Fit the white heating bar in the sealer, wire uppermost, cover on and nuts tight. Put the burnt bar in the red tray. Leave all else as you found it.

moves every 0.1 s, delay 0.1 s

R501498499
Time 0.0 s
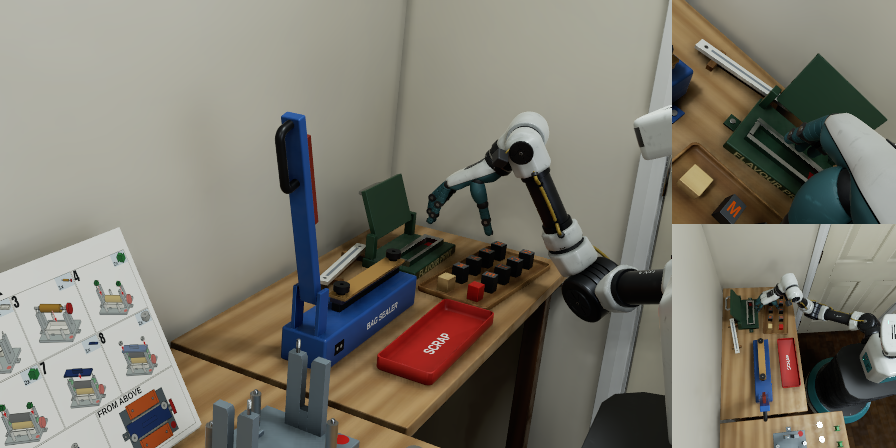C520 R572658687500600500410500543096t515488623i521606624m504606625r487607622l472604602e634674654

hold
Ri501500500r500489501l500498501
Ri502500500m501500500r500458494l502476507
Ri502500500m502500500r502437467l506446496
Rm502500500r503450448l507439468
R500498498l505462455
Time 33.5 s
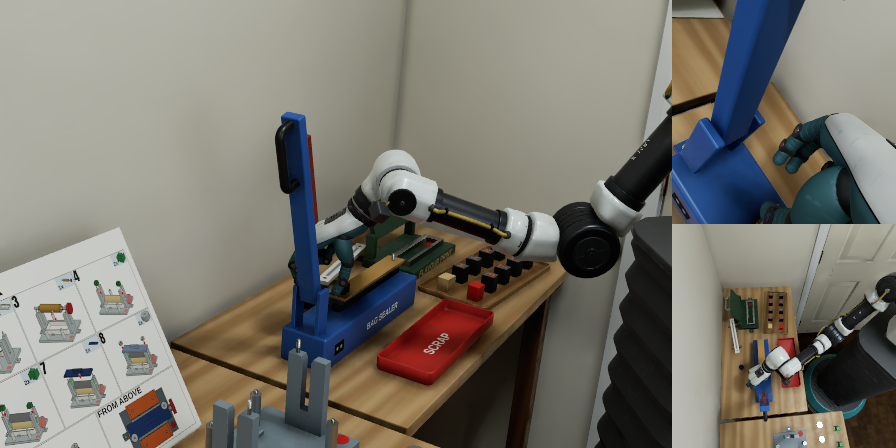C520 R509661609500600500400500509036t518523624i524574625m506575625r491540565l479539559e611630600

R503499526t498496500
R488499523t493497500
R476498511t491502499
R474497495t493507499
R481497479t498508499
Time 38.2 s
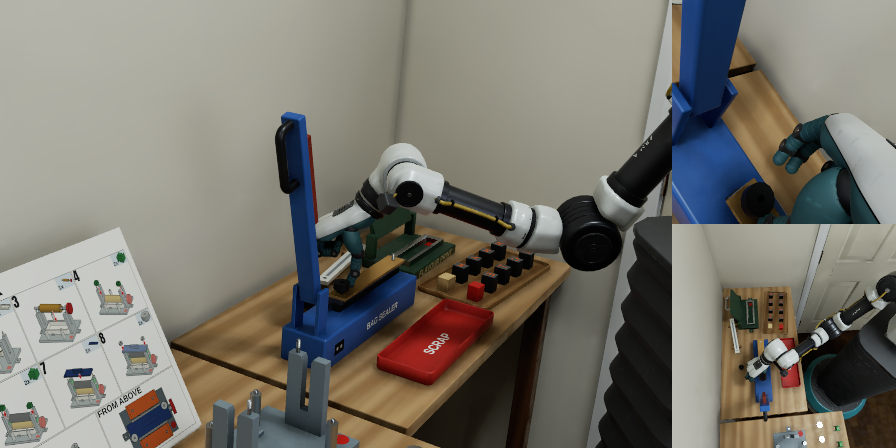C520 R507661617501600500400501509045t513514624i524574625m506575625r491540566l479539559e607628606

R491498473t504507500
R509498472t506505500
R524499481t506500500
R528499500
R522499515t500498500
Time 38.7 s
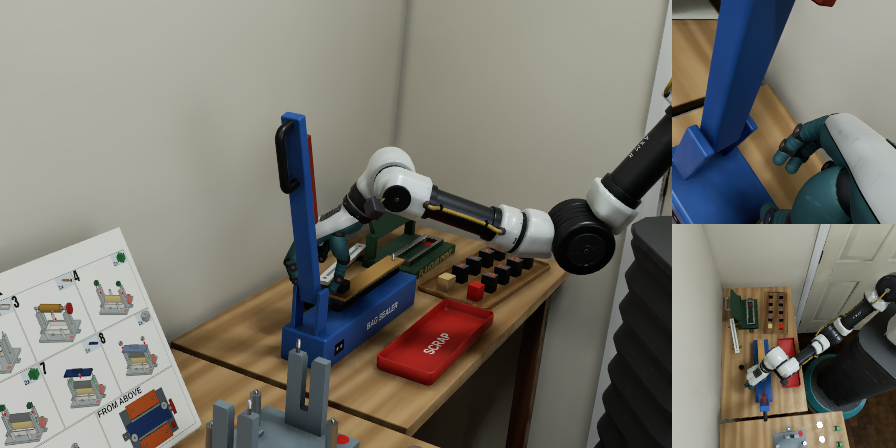C520 R508660608500600500400500509037t517522624i524574625m506575625r491540566l479539559e610630600

R506499525t498497500
R492499524t496498500
R478498513t496501500
R474498497t498503500
R481498482t500503500
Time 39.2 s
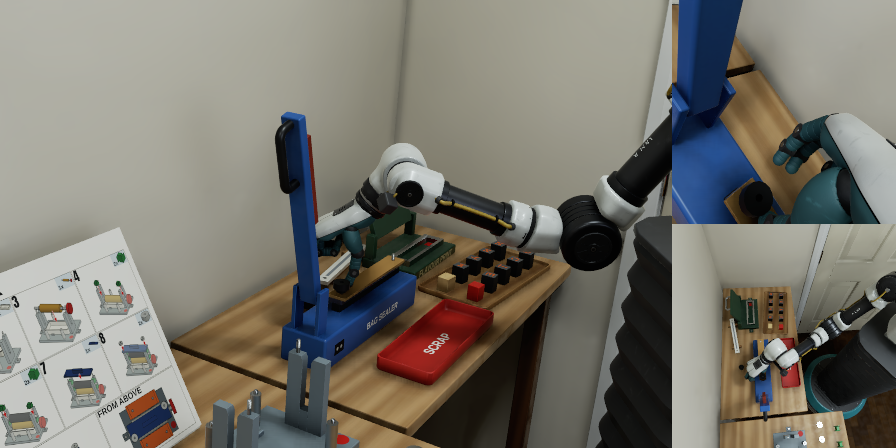C520 R507661618500600500400500509042t513517624i524574625m506575625r491540566l479539559e607628606

R493498473
R510499474t503501501
R524499483t504498501
R531498501
R531498513t501497500
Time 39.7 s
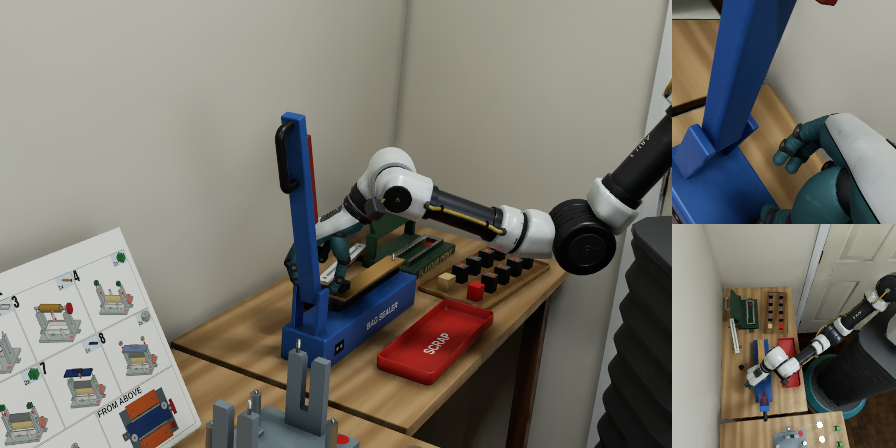C520 R508660608500600500400500509038t516521625i524574625m506575625r491540566l479539559e611631600

R520498514
R509499506t499499500
hold
hold
hold
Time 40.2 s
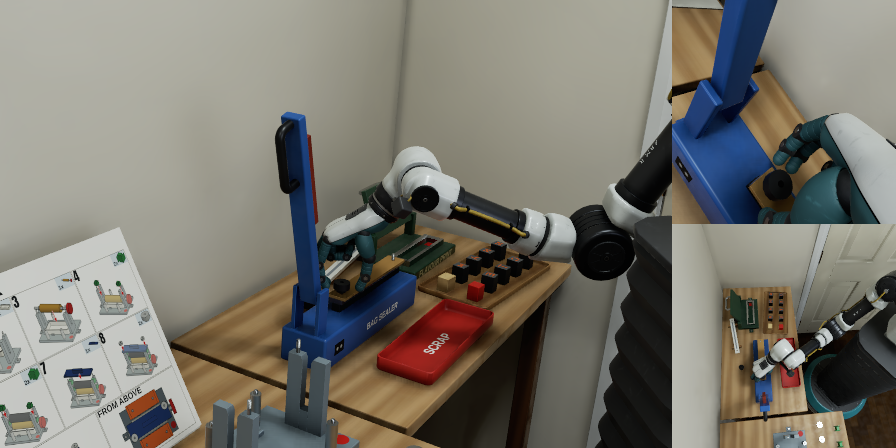C520 R515660613500600500400500509040t515519625i524574625m506575625r491540566l479539559e616632604

hold
Rt500507499i500495500m500494500
Rt500512499i500489500m500488500
Rt500510500i499489500
R500498499t500504499i499499500m500499499
